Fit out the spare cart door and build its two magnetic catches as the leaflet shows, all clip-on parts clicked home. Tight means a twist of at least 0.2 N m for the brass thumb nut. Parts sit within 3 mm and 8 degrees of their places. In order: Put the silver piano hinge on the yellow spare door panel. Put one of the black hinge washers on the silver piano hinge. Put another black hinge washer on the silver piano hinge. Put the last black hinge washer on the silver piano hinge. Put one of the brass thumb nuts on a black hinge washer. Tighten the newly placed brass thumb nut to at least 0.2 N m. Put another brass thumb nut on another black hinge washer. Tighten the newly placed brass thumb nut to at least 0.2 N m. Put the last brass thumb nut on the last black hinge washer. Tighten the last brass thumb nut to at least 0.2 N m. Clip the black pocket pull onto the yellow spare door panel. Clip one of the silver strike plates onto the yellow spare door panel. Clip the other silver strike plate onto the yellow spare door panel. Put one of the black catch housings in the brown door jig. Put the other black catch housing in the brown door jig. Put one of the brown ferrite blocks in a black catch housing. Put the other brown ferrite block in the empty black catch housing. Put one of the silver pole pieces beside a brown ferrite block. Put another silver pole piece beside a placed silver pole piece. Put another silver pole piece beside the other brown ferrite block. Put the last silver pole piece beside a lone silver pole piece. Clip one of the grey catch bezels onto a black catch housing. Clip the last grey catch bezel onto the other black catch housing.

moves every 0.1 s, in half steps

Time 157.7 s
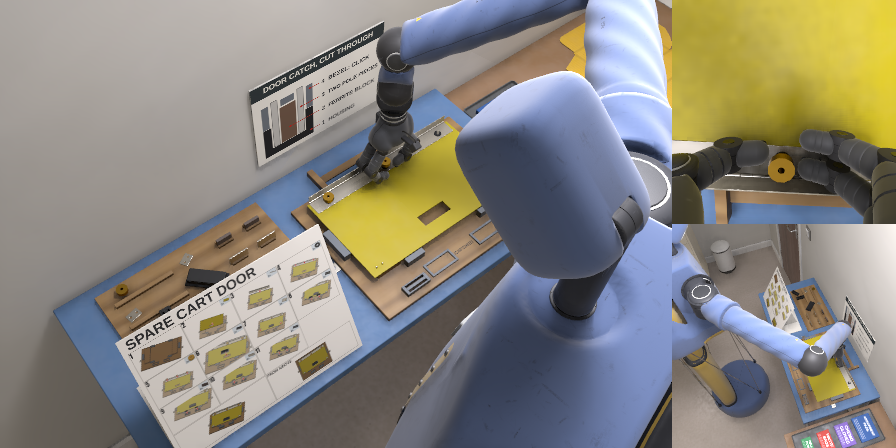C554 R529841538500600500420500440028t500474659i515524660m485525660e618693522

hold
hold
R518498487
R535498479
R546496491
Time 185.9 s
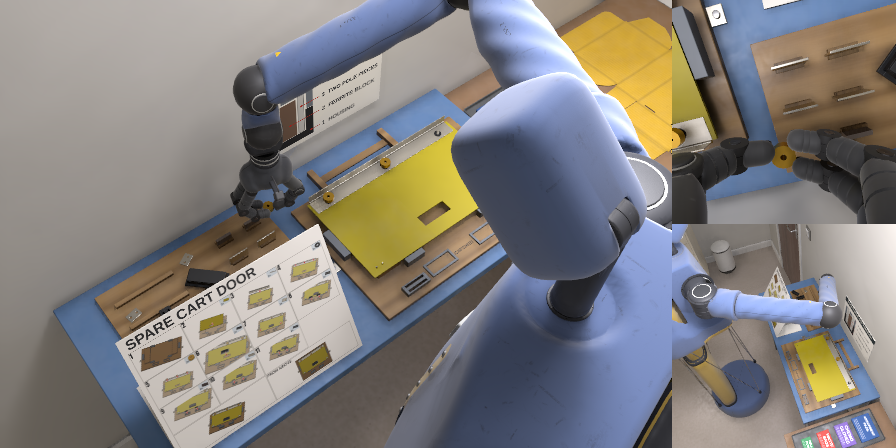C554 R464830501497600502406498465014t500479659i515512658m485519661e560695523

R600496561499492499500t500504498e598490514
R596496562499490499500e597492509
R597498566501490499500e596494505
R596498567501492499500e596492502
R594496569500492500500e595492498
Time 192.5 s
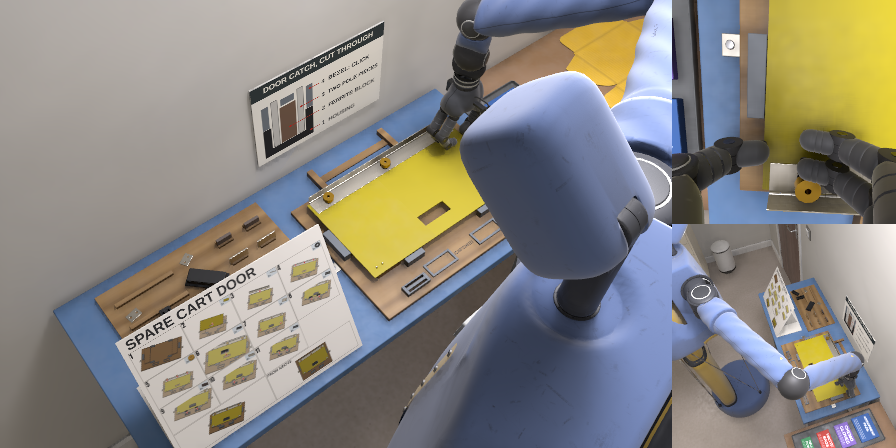C554 R571842565500600500421499439027t500474659i515524660m485524660e645692513

R478494493e475496511
R473494497
R470496506m500502501
R471496515
R478496517
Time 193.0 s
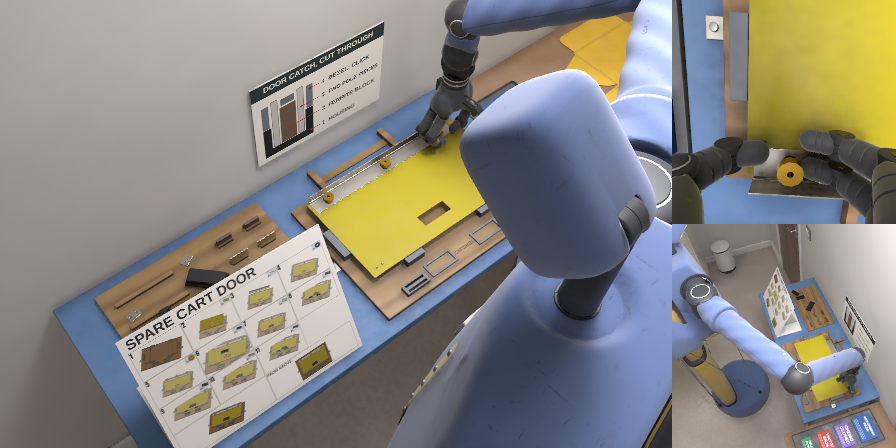C554 R565841566499600500421499438029t500474659i515524660m485528661e640691515

R486498502m500497499
R491496484m500496499
R513494472m500497499
R534494469m500499500
R546496488
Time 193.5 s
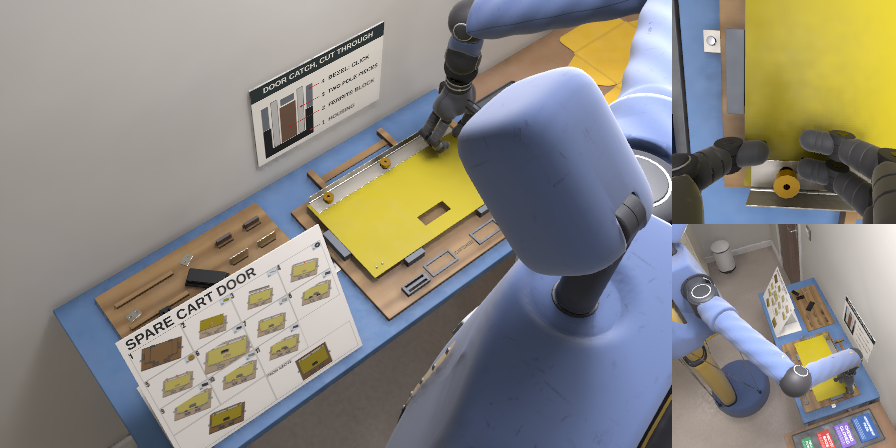C554 R568841562500600500421500439027t500474659i515524660m485524660e643691514

R542496511
R518498517
R494498511
R483496499
R479494495m500501500
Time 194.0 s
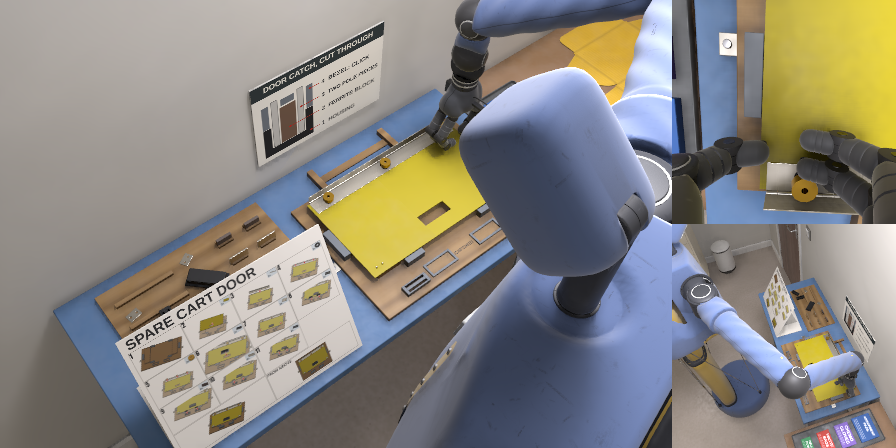C554 R571842564500600500421499439027t500474659i515524660m485523660e645691513

R475494499
R470494506
R472496514
R479498516m500498499
R486496502m500497499e475496511
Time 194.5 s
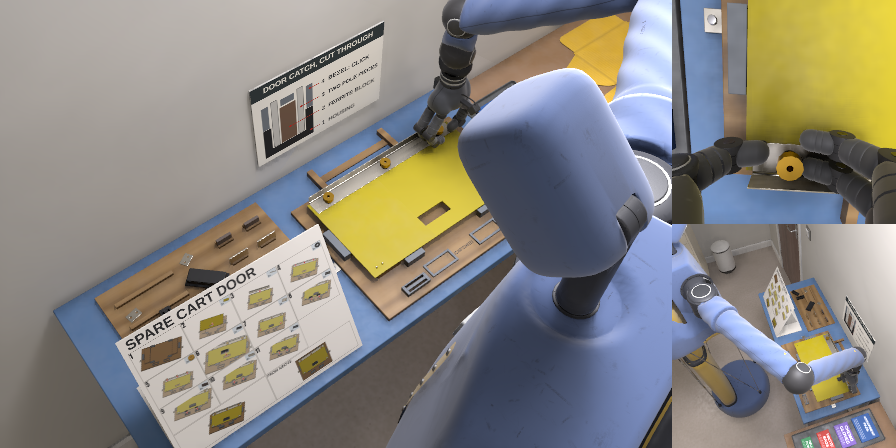C554 R564841566499600500421499439029t500474659i515524660m485528661e639692515

R494496484m500496498e487494506
R513494472m500497499e516504494
R534496469m500499500e529502487
R546496488e529502487
R542496511
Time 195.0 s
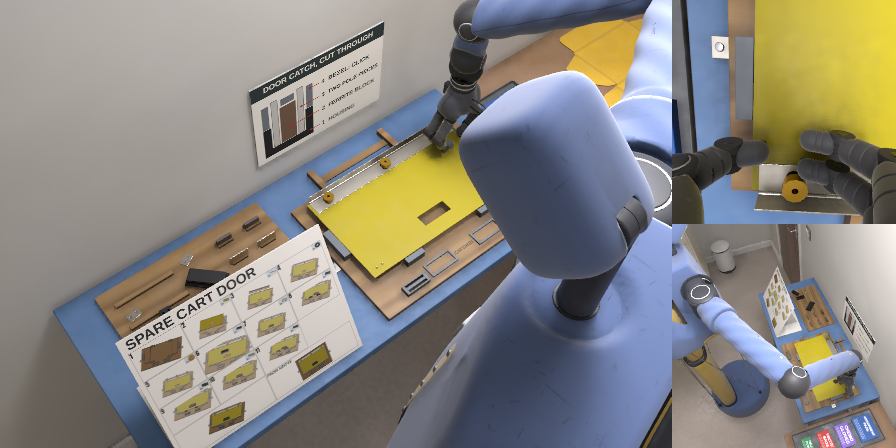C554 R571841563499600500421500439027t500474659i515524660m485524660e645691513

R519498515
R495496510
R483498499
R479496495m500501500
R473496497
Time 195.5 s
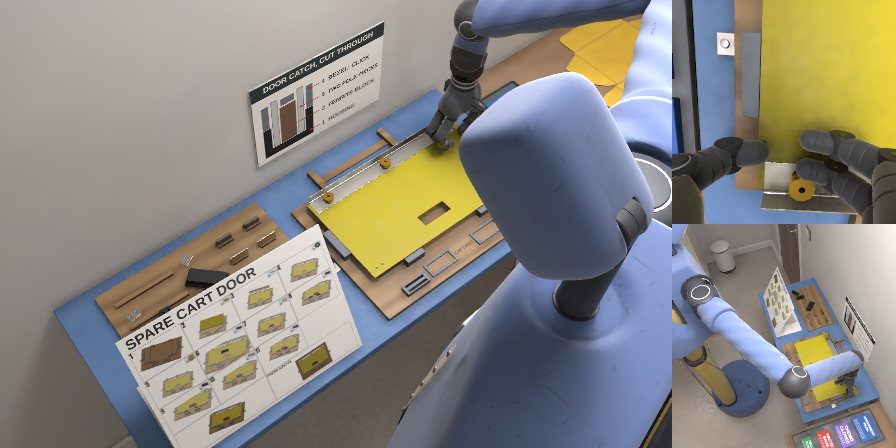C554 R570841564500600500421499439027t500474659i515524660m485523659e644691513

R470496506
R471496515m500502501
R476496519m500499500
R484496503m500497500
R491494484m500496499
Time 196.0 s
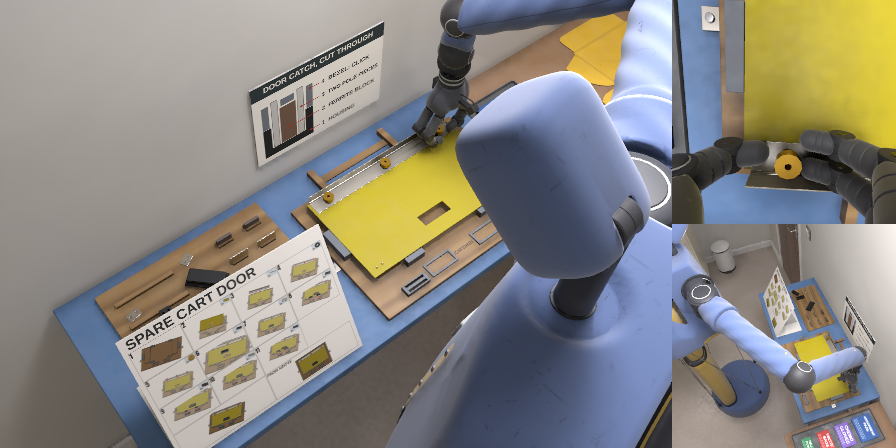C554 R563842566500600500421500439028t500474659i515524660m485526661e638692516

R511494471
R534494469
R546496488
R542496511
R519498515
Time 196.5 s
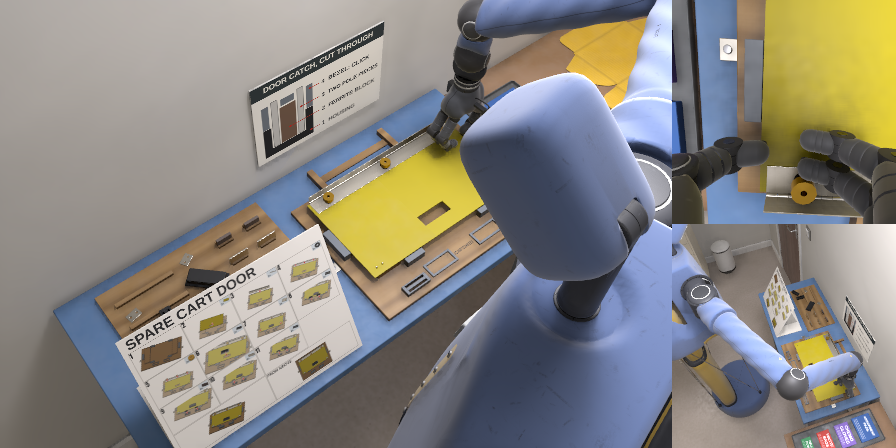C554 R572841564499600500421499439028t500474659i515524660m485525660e646692512

R495498510
R483496499
R479496495
R475496499m500501500e468498515
R470494506
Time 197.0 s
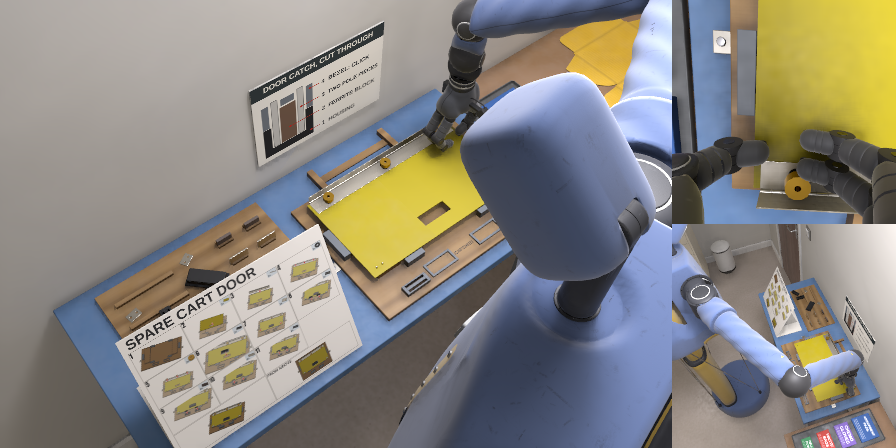C554 R569841564499600500421499438028t500474659i515524660m485526660e643691514

R470494514
R478498517
R484498503
R488496487m500496499
R494494484
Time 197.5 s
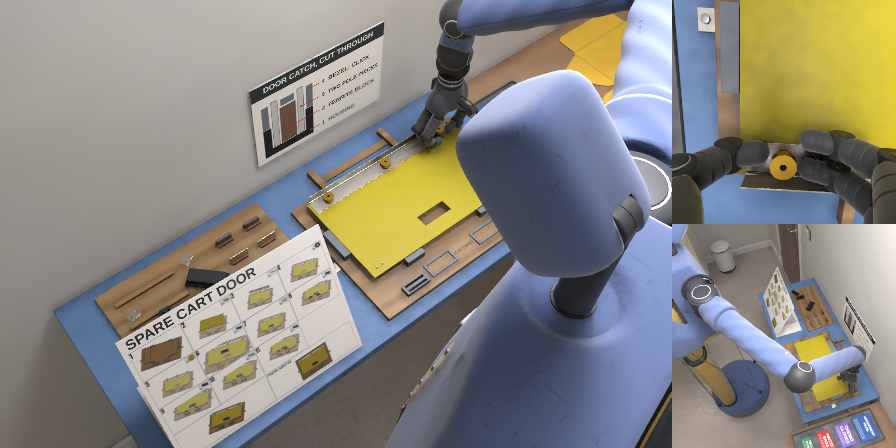C554 R563842565500600500421500439028t500474659i515524660m485525660e638691516

Rm500499500
hold
hold
hold
hold
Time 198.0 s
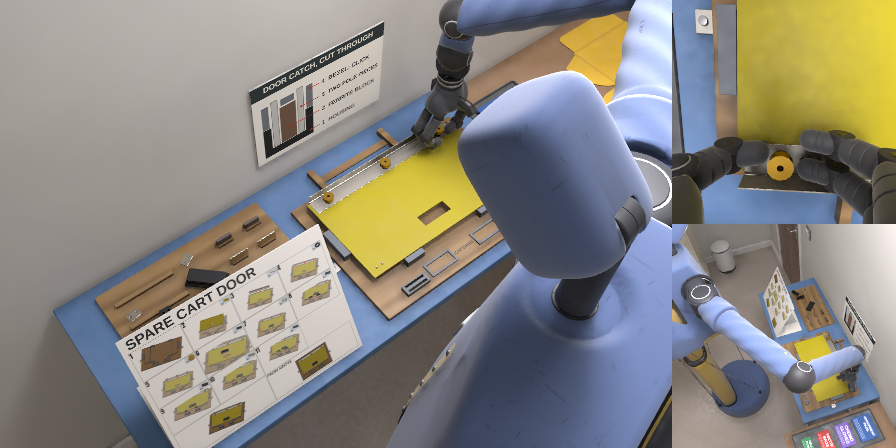C554 R563841565500600500421499439027t500474659i515524660m485524660e638691516

R521496484
R540496475
R547496490
R542496511
R519496515
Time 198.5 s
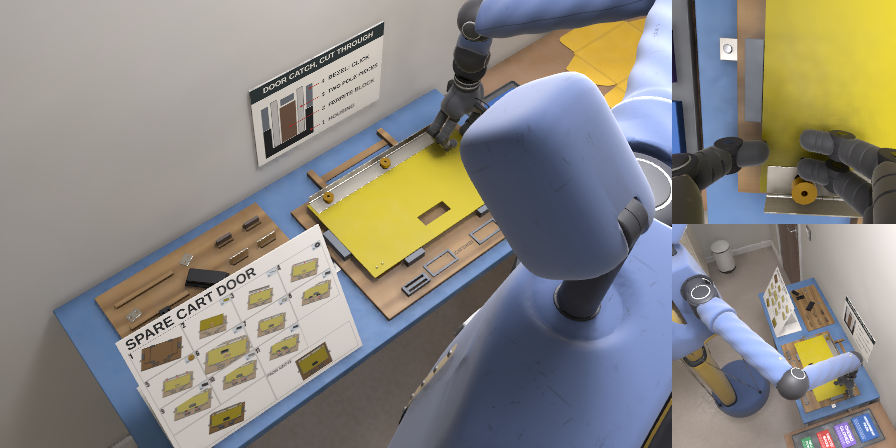C554 R572841564499600500421499439027t500474659i515524660m485524660e646691512

R495496510
R483496499
R479496495m500501500
R473496497
R468496507m500503501
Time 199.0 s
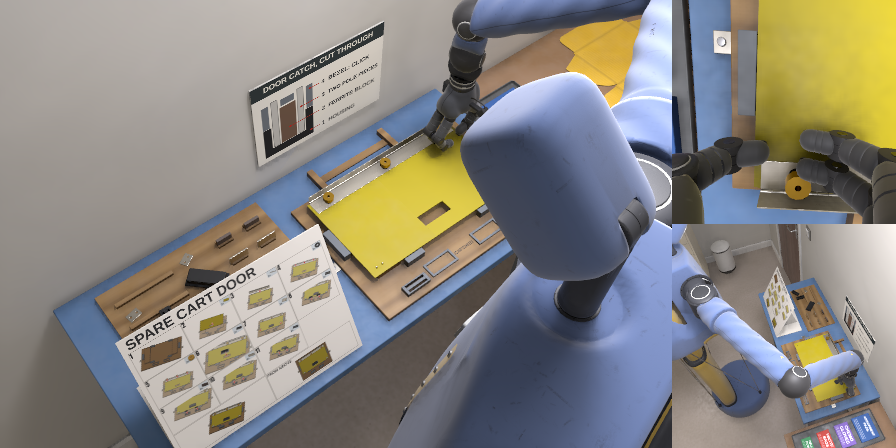C554 R569841564499600500421499438028t500474659i515524660m485525660e644692513

R469496517
R476496519
R486496502
R492496483m500496499e487496506
R513496470
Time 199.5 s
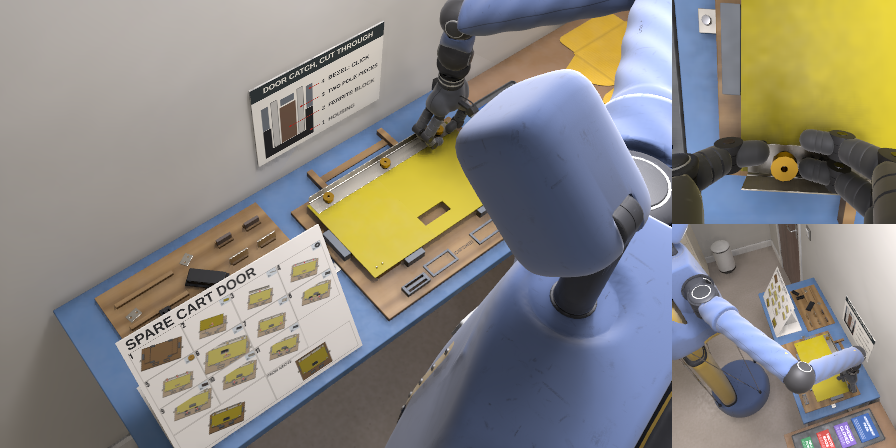C554 R563841565500600500421500439028t500474659i515524660m485525660e639691516

R533494471
R546496488
R543496509
R520498517
R497498511
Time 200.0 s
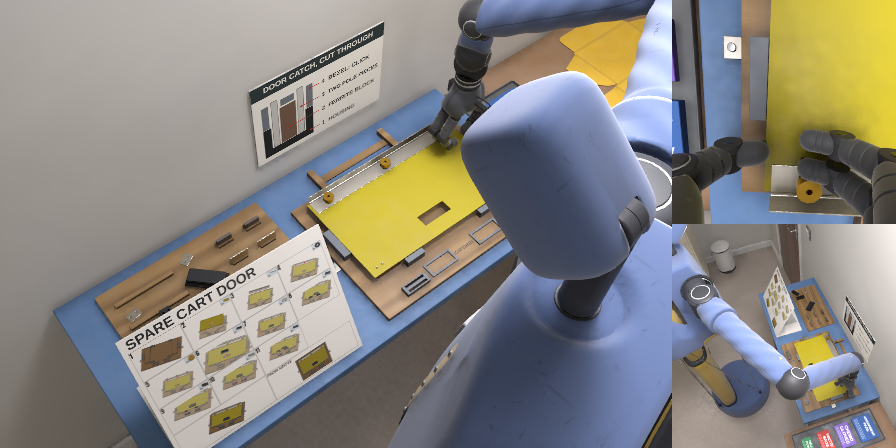C554 R572841565499600500421499439027t500474659i515524660m485524660e645691513

R482496500
R476494494m500501500
R472494499
R468494507
R468494515m500502501
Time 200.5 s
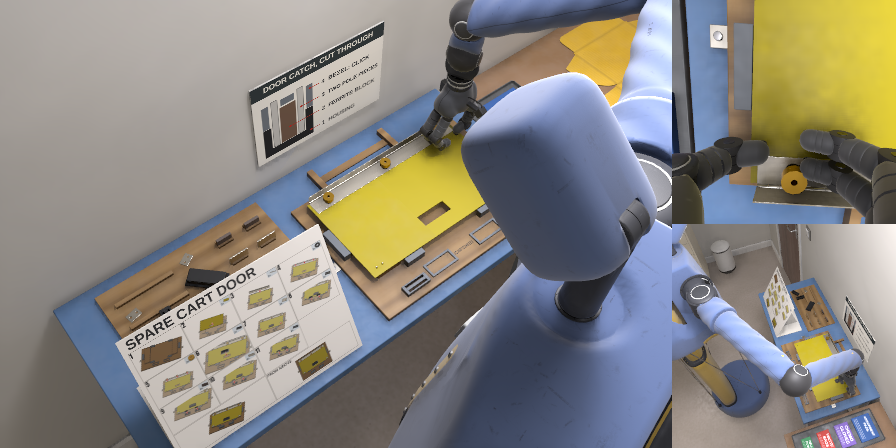C554 R568841564499600500421499438029t500474659i515524660m485527661e642691514

R474496518
R484496503m500497499
R492496485m500496499
R514494471m500497499
R534494469
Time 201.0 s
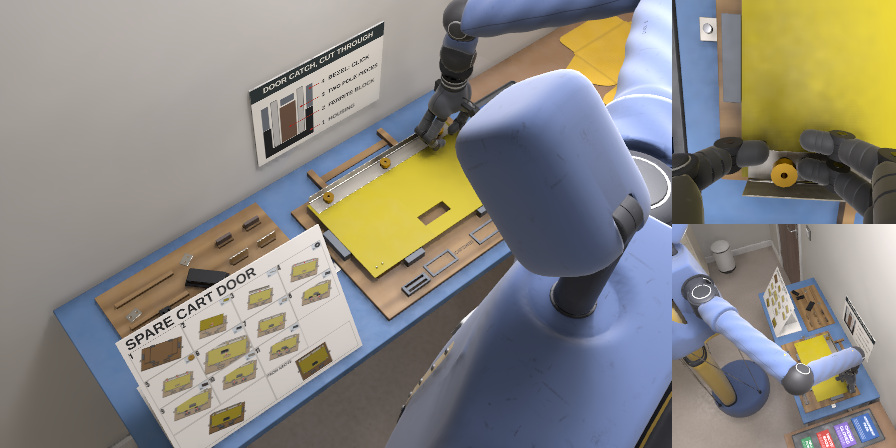C554 R565841564500600500421500439028t500474659i515524660m485525660e641692515

R546496488
R542496511
R519498515
R495498510
R482496500
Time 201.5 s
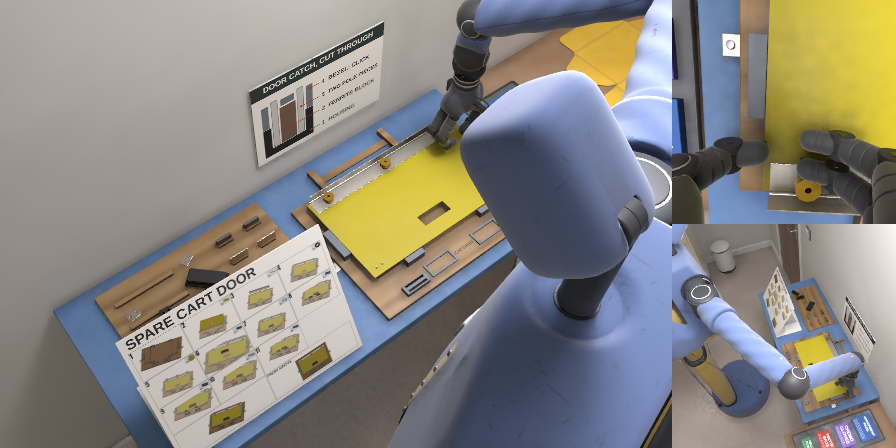C554 R572842565500600500421499439027t500474659i515524660m485524660e645692513

R478494493m500501500
R473494497e468496515
R470496506m500502501e464498517
R469496517m500501501
R476496519
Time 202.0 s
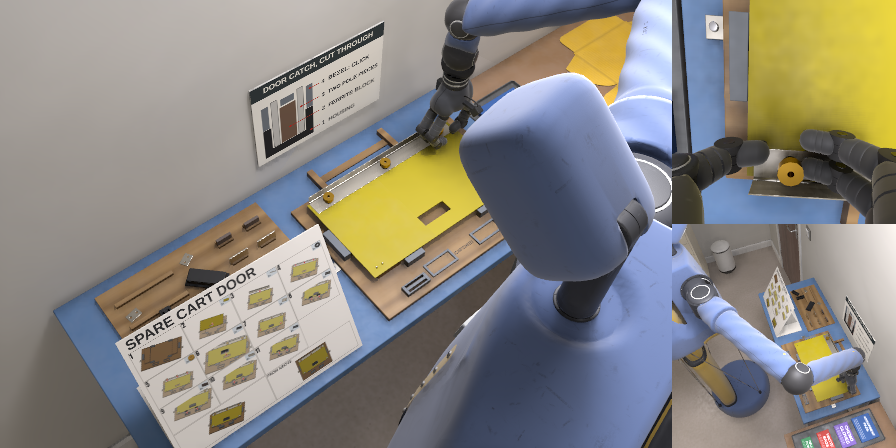C554 R565841566499600500421499438029t500474659i515524660m485528661e640691515

R484496503m500497499
R492496485m500496499
R513494472m500497499
R534494469m500499499
R545494487
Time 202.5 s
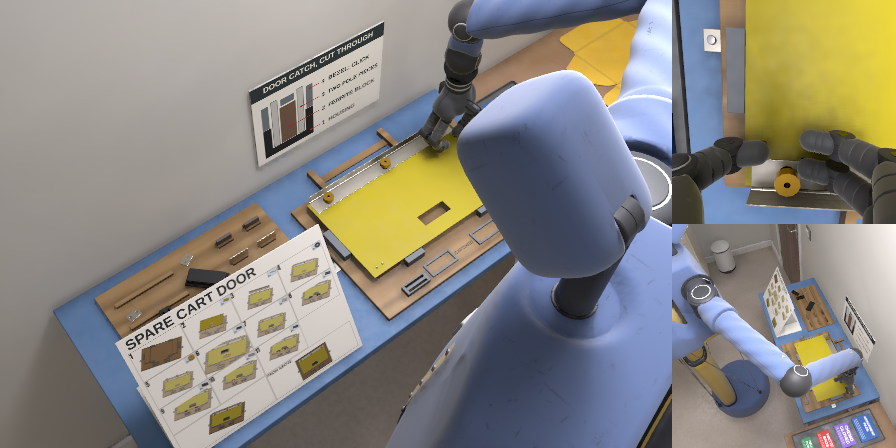C554 R567841562500600500421500439027t500474659i515524660m485524660e643691514

R542496511
R520498517
R497498511
R480496499
R478494493m500501501
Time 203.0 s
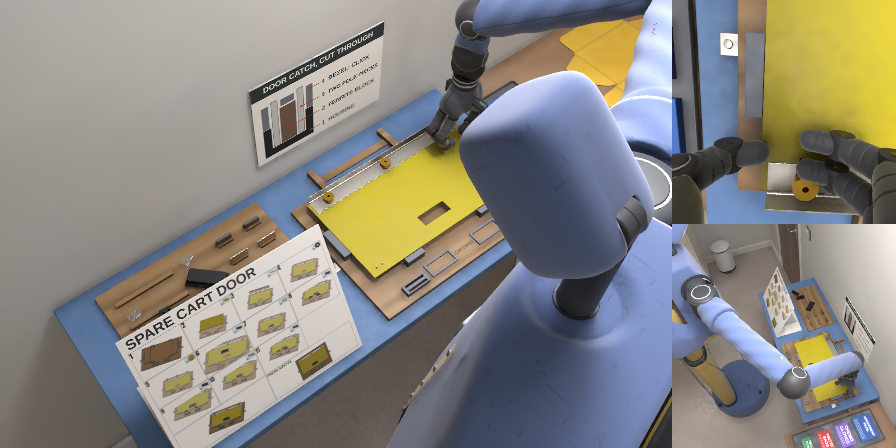C554 R571842564500600500421499439027t500474659i515524660m485523659e645691513

R473494497
R470496506
R471496515
R476496519
R484496503e477500510
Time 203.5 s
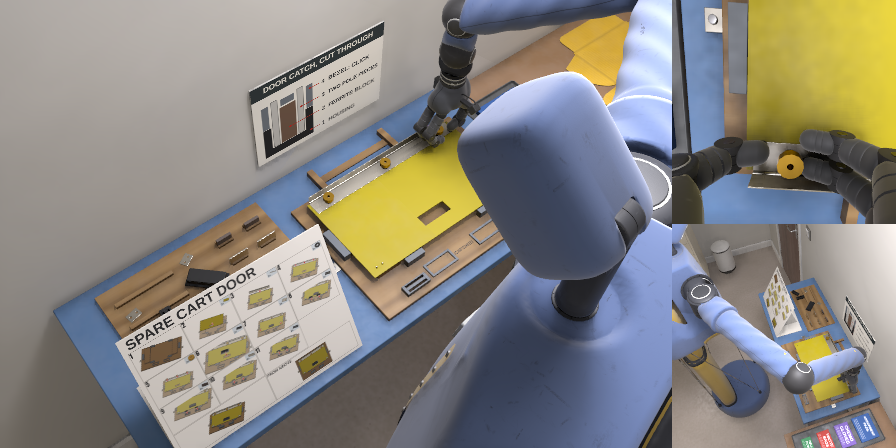C554 R564841567499600500421499439029t500474659i515524660m485528661e639692515

R492496483m500496499e487496506
R513494472m500497499
R536496471m500499499
R546496488
R543496509
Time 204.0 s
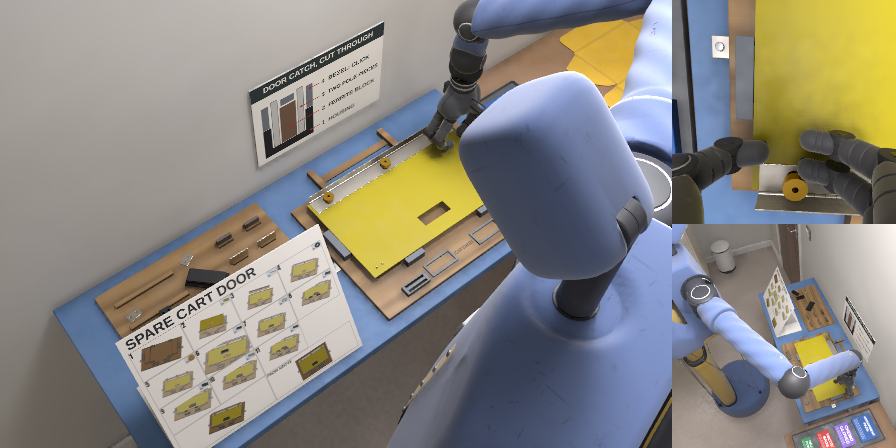C554 R570841563499600500421500439027t500474659i515524660m485524660e645691513

R519498515
R495498510
R482496500
R478496493m500501501
R473496497
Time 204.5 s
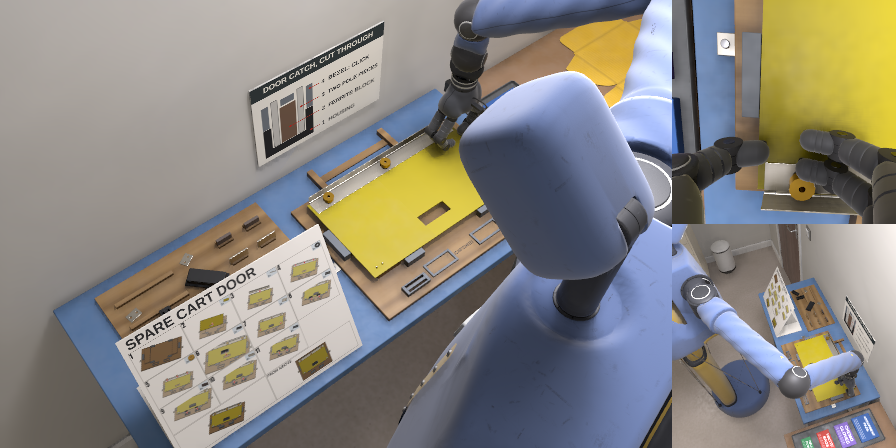C554 R570842564500600500421499439027t500474659i515524660m485523659e644691513

R468494507
R469494517m500502501
R475496520
R484496503m500497499
R488494487m500496499
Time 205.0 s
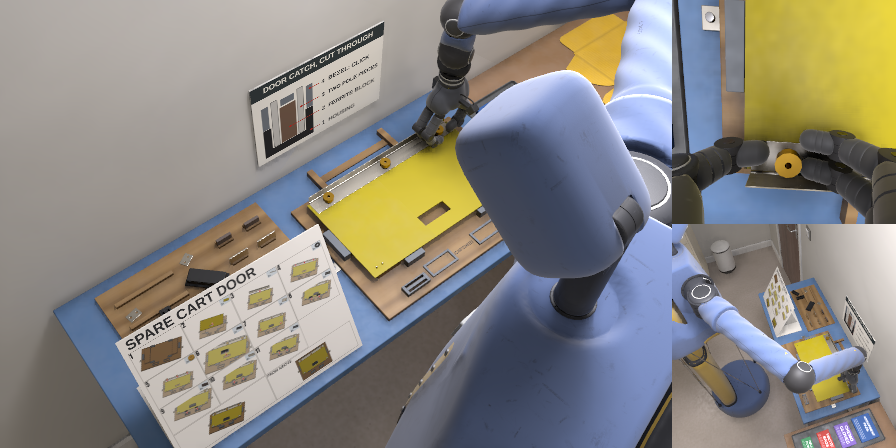C554 R563842566500600500421500439028t500474659i515524660m485526661e638692516

R494494484m500496499
Rm500498499
hold
hold
Rm500501500
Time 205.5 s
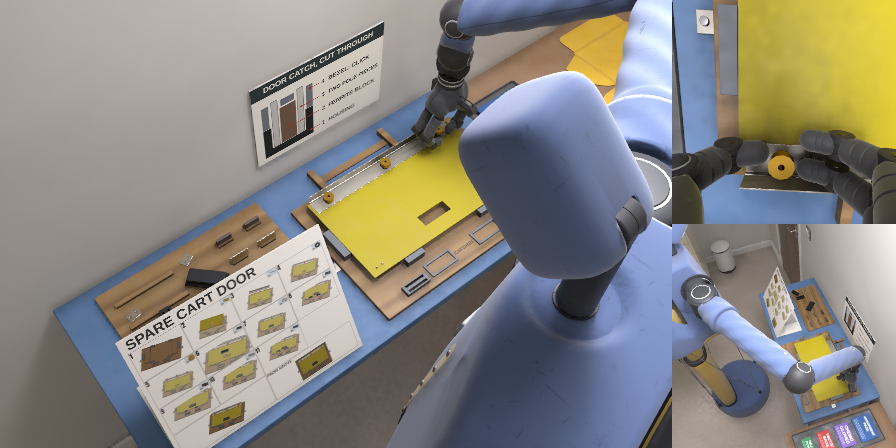C554 R563841565499600500421499439027t500474659i515524660m485524660e639692516

hold
R510496491
R528496477
R542496481
R548496500
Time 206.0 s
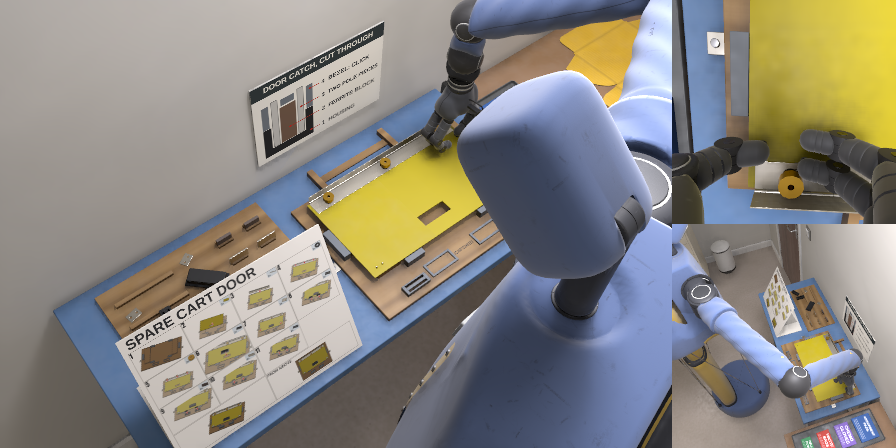C554 R568841562500600500421500439028t500474659i515524660m485525660e644692513

R533496513
R506498513
R486498505
R479496495e474496513
R475494496e475498511
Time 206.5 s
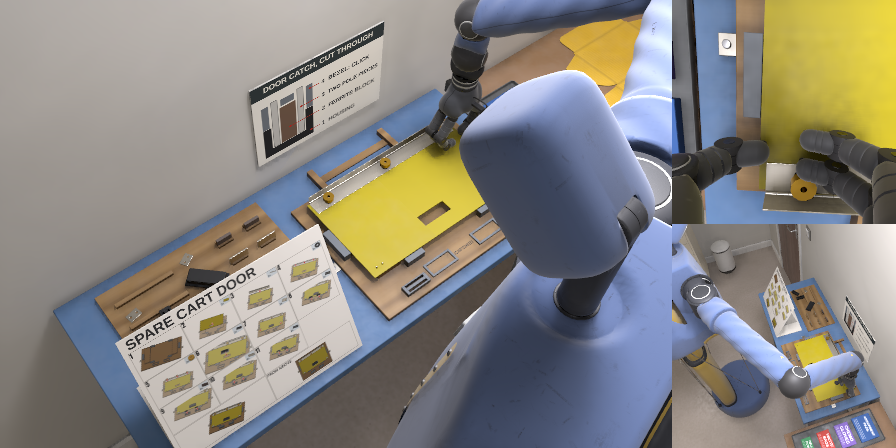C554 R571842564500600500421499439027t500474659i515524660m485523659e644691513

R472494501m500502501e470500514
R470494511m500502501e465502515
R472496520e467506514
R481498512m500497500e472504511
R486496494m500496499e483502508
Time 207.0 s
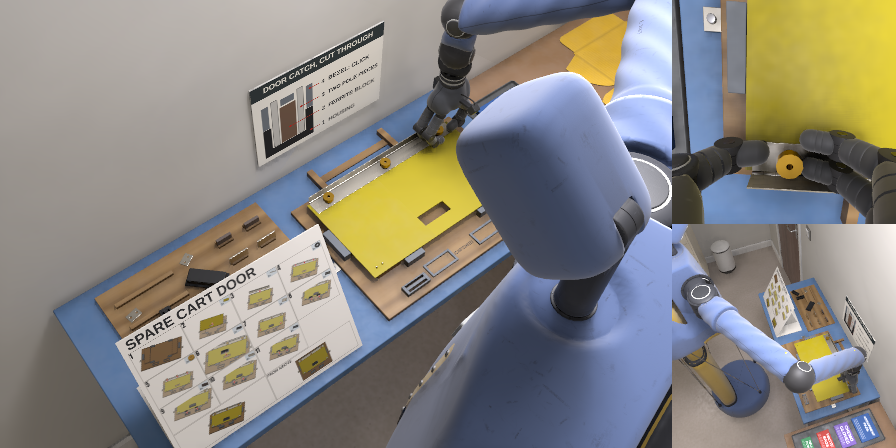C554 R564841567500600500421499439029t500474659i515524660m485527661e638691516

R500494479m500496499e500500500
R524496467e523502490
R541494477m500499500e535504485
R547496501e523502490
R532498514e506504497
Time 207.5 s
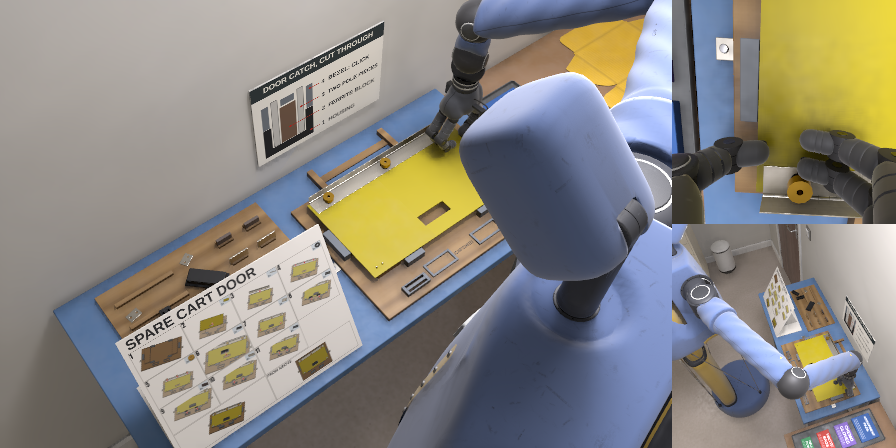C554 R572841564499600500421500439027t500474659i515524660m485524660e645691513

R505496514
R488496505
R480496496m500501500
R475494496
R472494501m500502500
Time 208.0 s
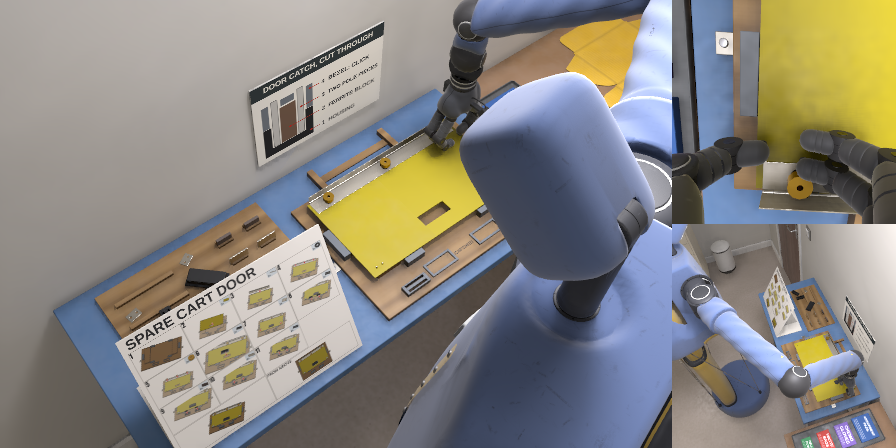C554 R569841564500600500421499439027t500474659i515524660m485525660e644691513

R470496511
R472496520
R481496512
R488496492m500496498
R503496476m500496499
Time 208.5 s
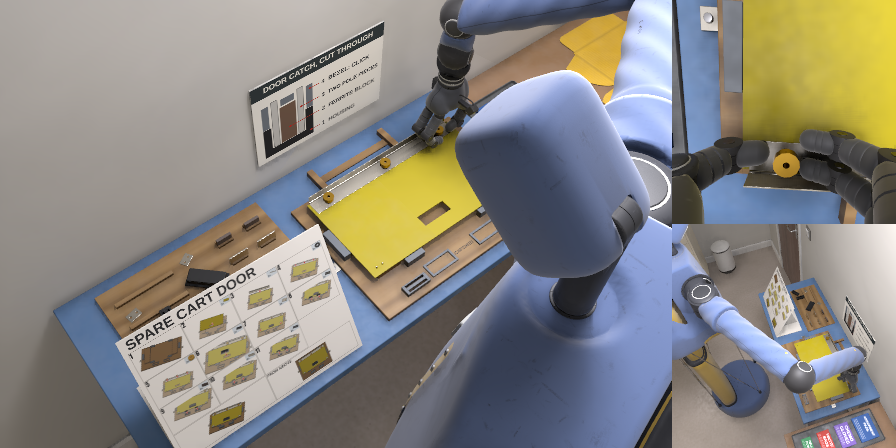C554 R563841566500600500421500439028t500474659i515524660m485525660e638691516

R524494467
R539494478m500499500
R547496501
R532498514
R506498513
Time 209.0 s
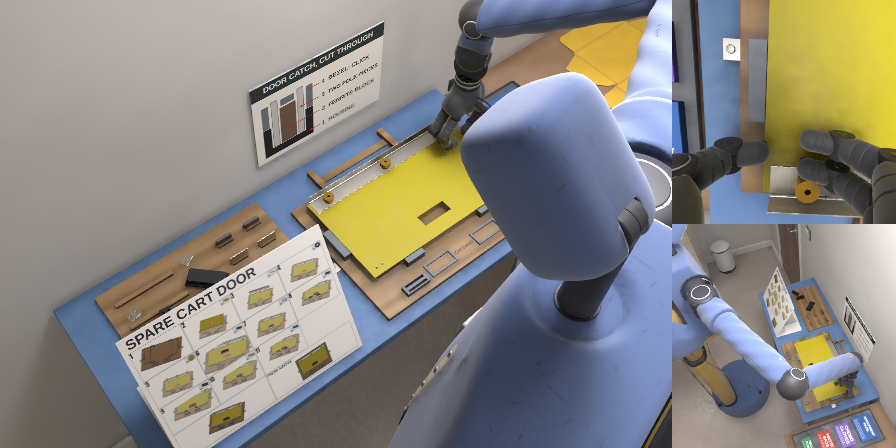C554 R572841564499600500421499439027t500474659i515524660m485524660e646691512

R486496505
R480496496
R475494496m500502501
R472494501
R468496510m500504502e464498517
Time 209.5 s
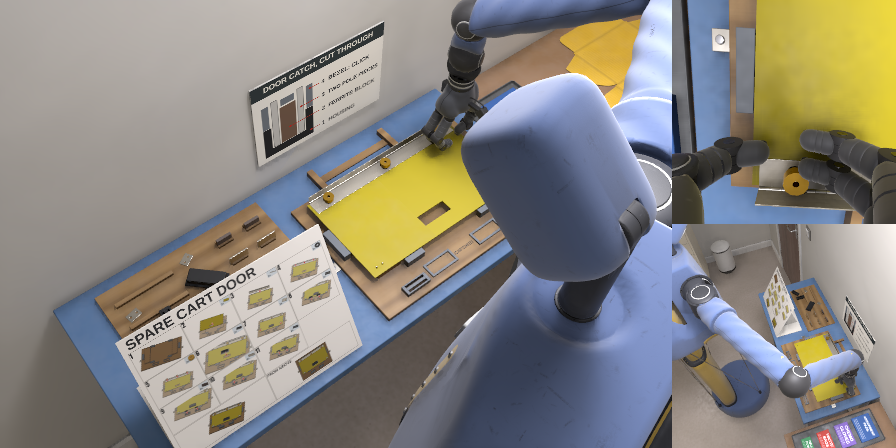C554 R568841564499600500421499438029t500474659i515524660m485527661e643692514

R472496520
R478496514
R486496494m500497499
R503496476m500496498
R527494467m500498499
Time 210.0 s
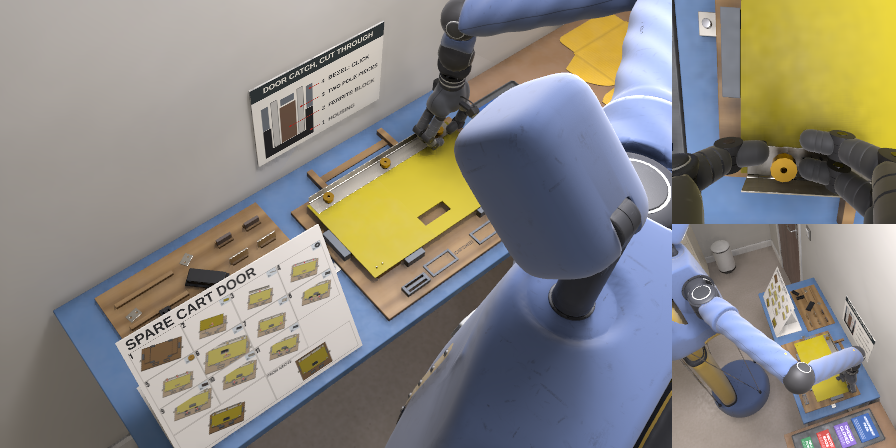C554 R565841564500600500421500439028t500474659i515524660m485525660e639691515

R541494477
R547496501
R530498516
R505498514
R486496505
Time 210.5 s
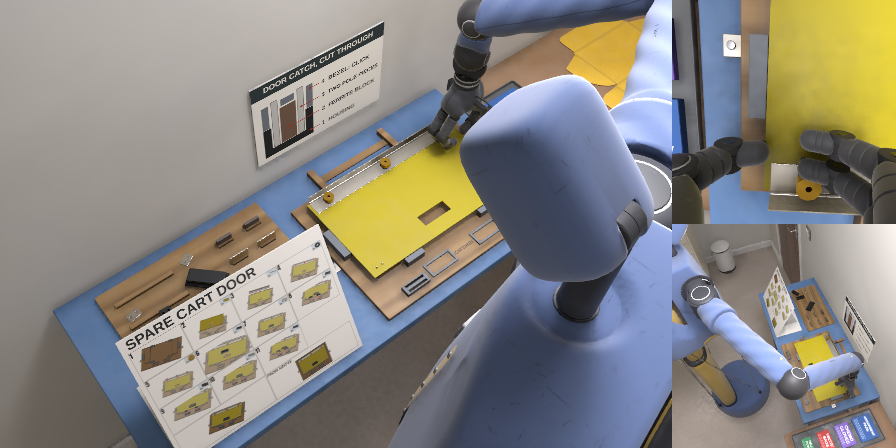C554 R572842565499600500421499439027t500474659i515524660m485524660e645692513

R479496495
R475494496
R472494501
R470496511
R474496518
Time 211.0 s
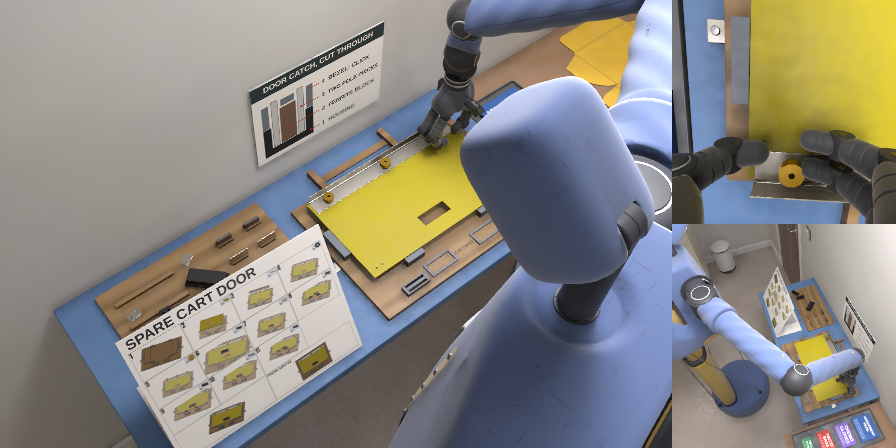C554 R565841565499600500421499438029t500474659i515524660m485528661e641692515

R481496512
R489496494m500496499
R503496476m500496499e500498500
R524494467m500498499e516494494
R539494478e529500487
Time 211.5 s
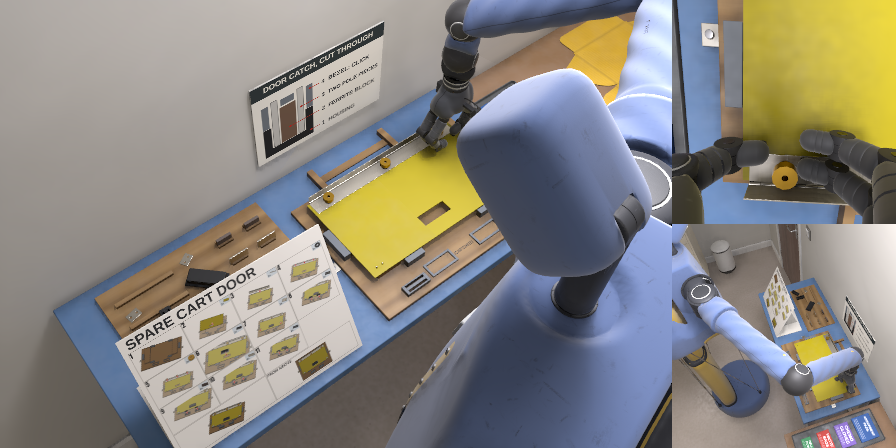C554 R567841562500600500421500439027t500474659i515524660m485524660e641691514

R547498501m500501500e525504489
R532498514
R508496515
R488498505
R479496495
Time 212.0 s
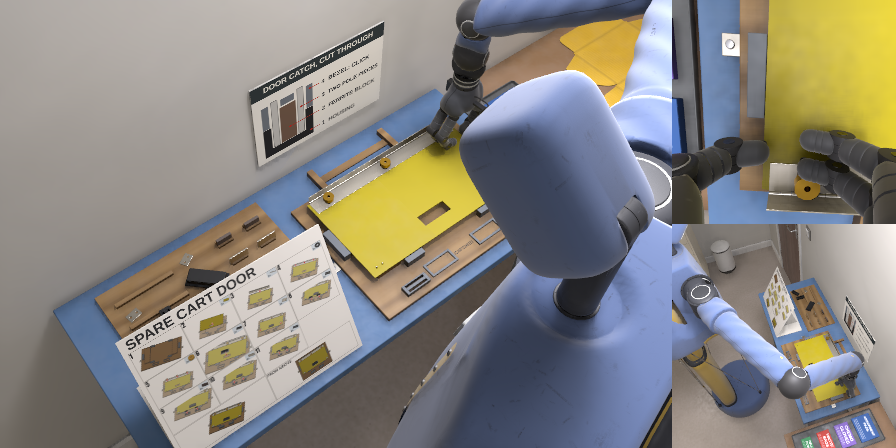C554 R572842565500600500421499439027t500474659i515524660m485524660e645691513

R475494496
R470494503
R467494511
R471496518
R481498512
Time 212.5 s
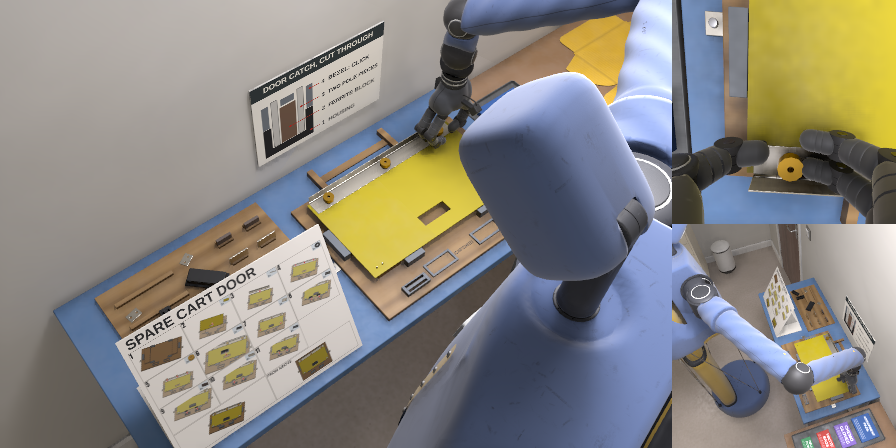C554 R564841566499600500421499438029t500474659i515524660m485528661e639692515

R486496494m500496499
R491494484m500496499
hold
Rm500499500
hold
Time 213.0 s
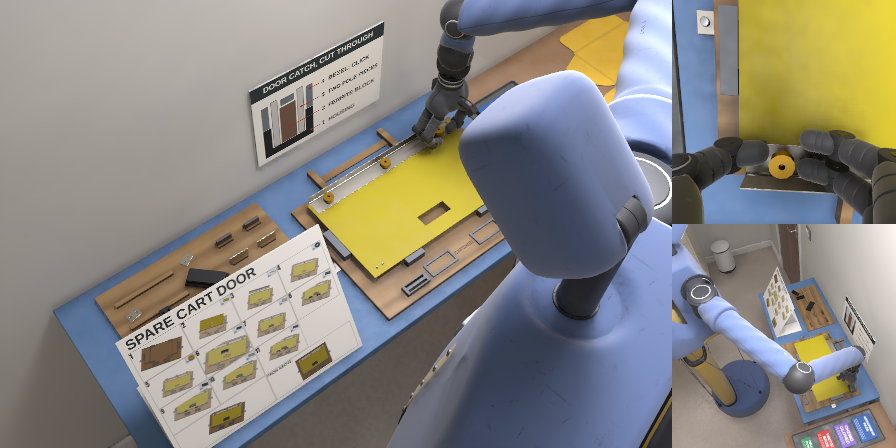C554 R563841565499600500421499439027t500474659i515524660m485524660e639692516

Rm500501500
hold
R503496495
R519496483
R537496475
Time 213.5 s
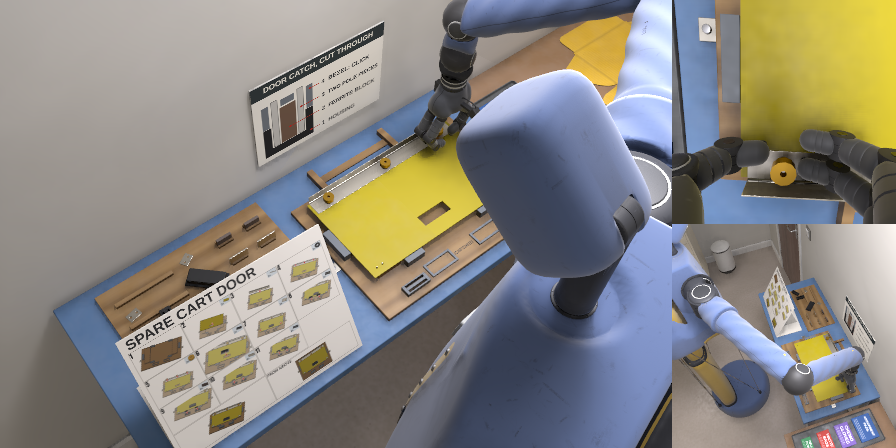C554 R566841563500600500421500439028t500474659i515524660m485525660e641692515

R544496490
R543496509
R521498514
R495498510
R482496500e472496514
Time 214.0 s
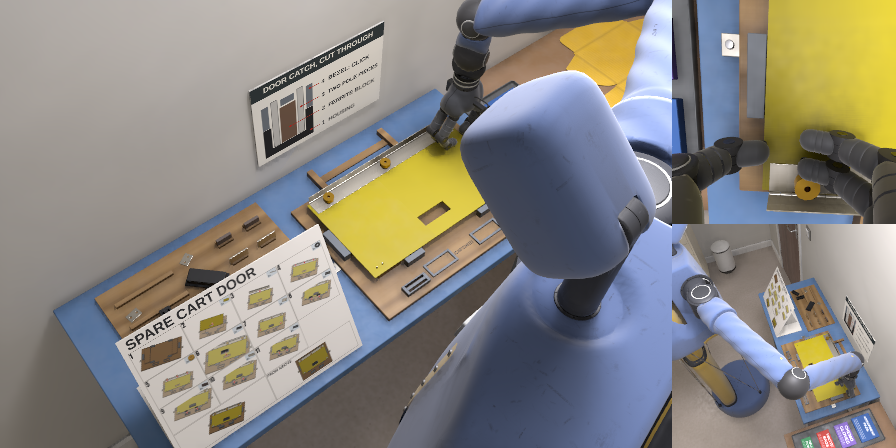C554 R572842565499600500421499439027t500474659i515524660m485524660e645692513

R479494495e474494513
R472494499e475504511
R467494505e471508513
R471494515e467504514
R478496517
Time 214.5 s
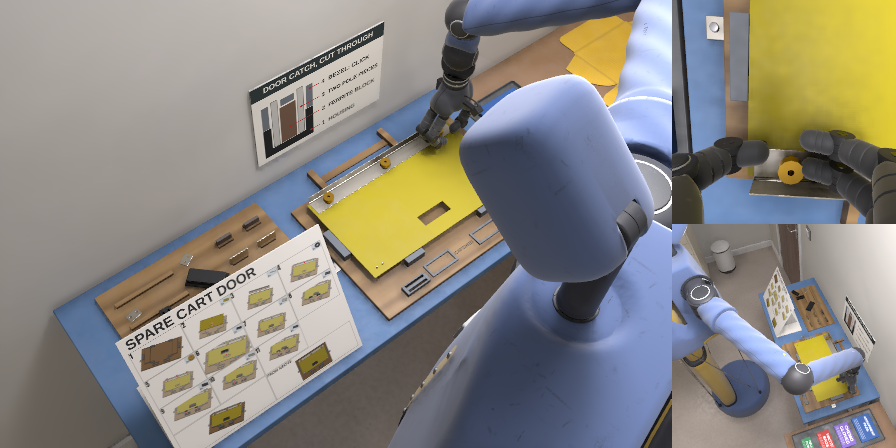C554 R565841566499600500421499438029t500474659i515524660m485528661e640691515

R484496503m500496499
R489496485m500495499
R513494472m500496499
R534494469m500499500
R546496488
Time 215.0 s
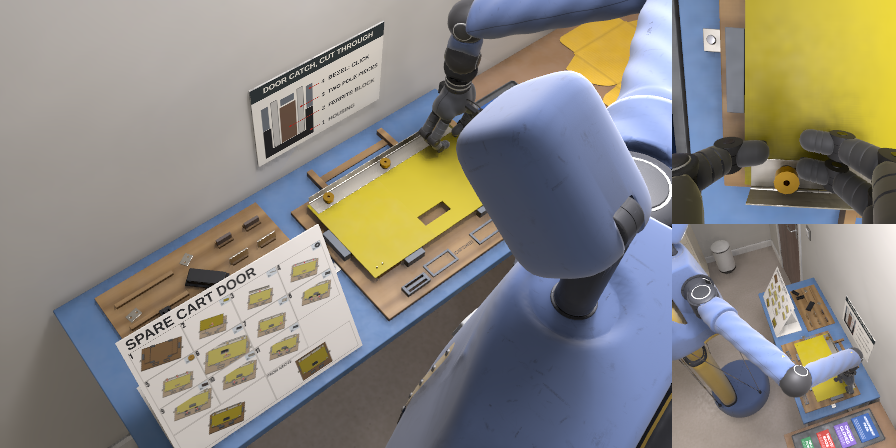C554 R568841562500600500421500439027t500474659i515524660m485524660e643691514

R542498511m500501500
R519498515
R495498510
R482496500
R479494495
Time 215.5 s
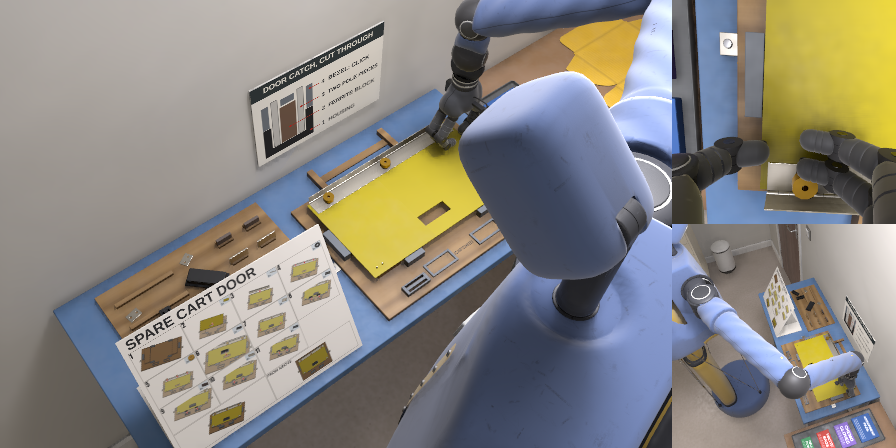C554 R571842564500600500421500439027t500474659i515524660m485523660e644691513

R473494497
R467494505m500502501
R468494515m500502501
R475496520
R481496506m500497499
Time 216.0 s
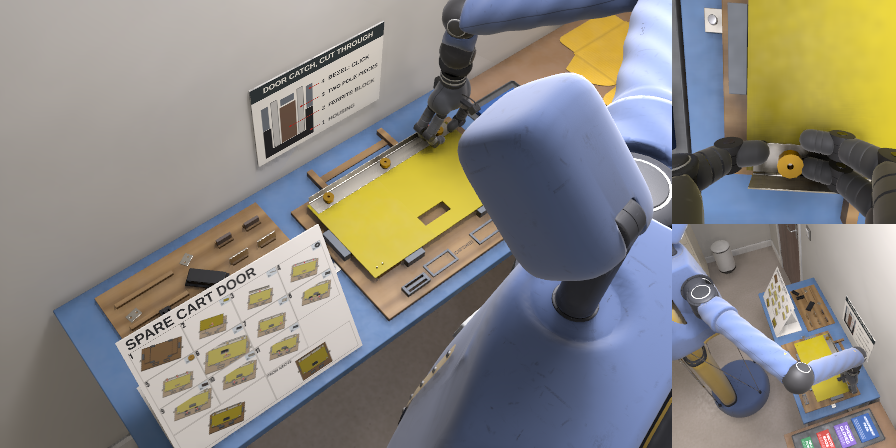C554 R564841567499600500421499438029t500474659i515524660m485528662e639692515

R491496484m500496498
R514494471
R534494469e528496489
R546496488e522494491
R542496511e512498495
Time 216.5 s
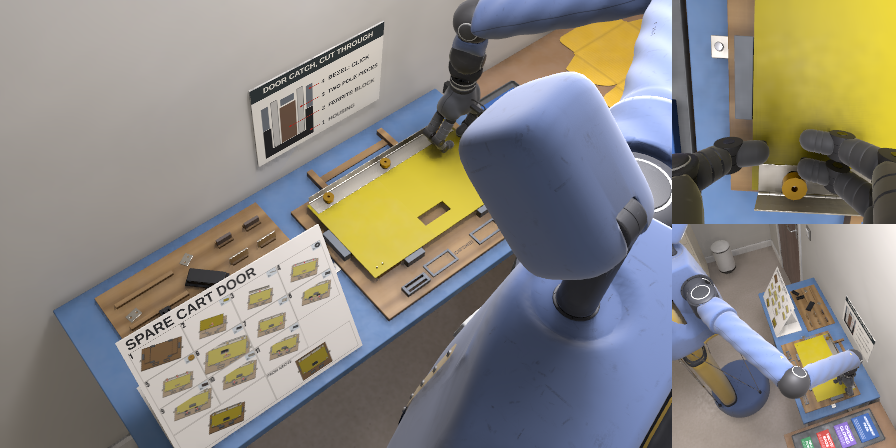C554 R571841563500600500421500439027t500474659i515524660m485524660e644691513

R519498515e500506500
R495498510e485508508
R483496499e481504509
R478494496m500501501
R472494499
